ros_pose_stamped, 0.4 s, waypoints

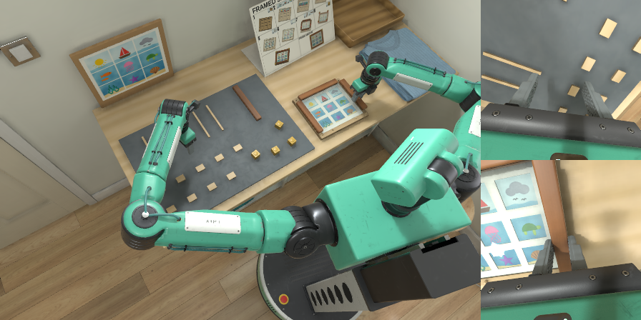R 573 -272 44, 0 0 -100, 22 -98 0, 23. L 511 482 129, 0 -1 -100, -89 -45 1, 70. Base. Camera -68 481 1188, 40 -15 -91, -29 -96 3
right_pose: {position: {x: 0.5734, y: -0.2719, z: 0.0445}, orientation: {x: 0.994, y: 0.111, z: 0.001, w: 0.002}}
right_gripper: {position: 0.0233}
left_pose: {position: {x: 0.5111, y: 0.4824, z: 0.1293}, orientation: {x: 0.852, y: -0.523, z: 0.000, w: 0.005}}
left_gripper: {position: 0.0695}
base: {forward: 0.0000, left: 0.0000, turn_left: 0.000}

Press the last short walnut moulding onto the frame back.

right_pose: {position: {x: 0.5731, y: -0.2720, z: 0.0314}, orientation: {x: 0.994, y: 0.111, z: 0.002, w: 0.002}}
right_gripper: {position: 0.0150}
left_pose: {position: {x: 0.5112, y: 0.4825, z: 0.1293}, orientation: {x: 0.852, y: -0.523, z: 0.000, w: 0.005}}
base: {forward: 0.0000, left: 0.0001, turn_left: 0.000}
